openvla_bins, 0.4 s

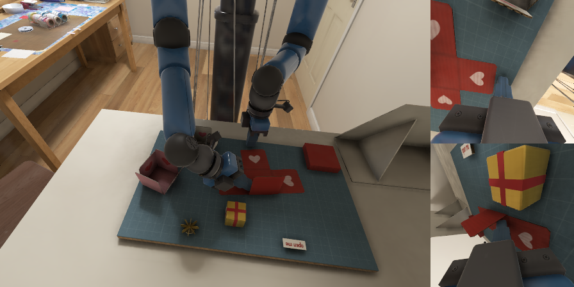R 88 111 585, 72 44 54, -69 52 50, 0. L 117 -5 697, -6 68 73, -6 -73 68, 0. Base. Camera 537, 6 -68 -73

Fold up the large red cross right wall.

128 133 133 128 128 128 0 128 137 128 128 128 128 0 128 128 128
